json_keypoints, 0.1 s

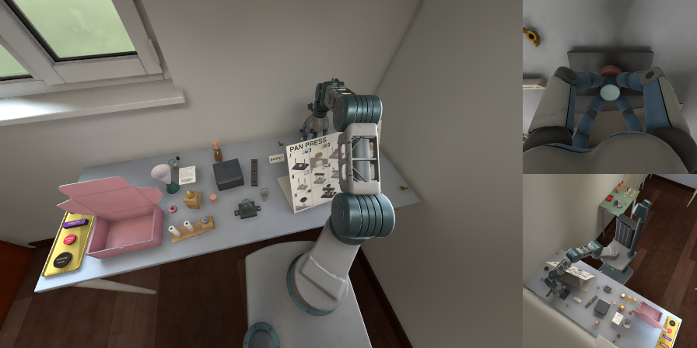R 678 -167 875, 0 -1 -100, -61 -79 1, 38, tips 0 -28 157, 28 0 158, 0 29 158, -28 0 157. Base. Head -6 54. Camera 13 156 1555, 58 -6 -81, -10 -100 0
{"arm": {"points": [678.4, -165.9, 995.3, 695.7, -143.7, 875.2, 660.5, -189.6, 875.5], "thumb": [0.0, -28.1, 157.3], "index": [28.0, 0.0, 157.6], "middle": [0.0, 28.8, 157.8], "ring": [-28.0, 0.0, 157.1]}, "base": [0.0, 0.0, 0.000], "head": [-0.098, 0.950]}

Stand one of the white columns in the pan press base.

{"arm": {"points": [678.4, -165.9, 1016.2, 695.8, -143.7, 896.1, 660.5, -189.6, 896.4], "thumb": [0.0, -28.2, 157.3], "index": [27.3, 0.0, 157.5], "middle": [0.0, 28.0, 157.8], "ring": [-28.2, 0.0, 157.0]}, "base": [-0.2, 0.0, 0.000]}
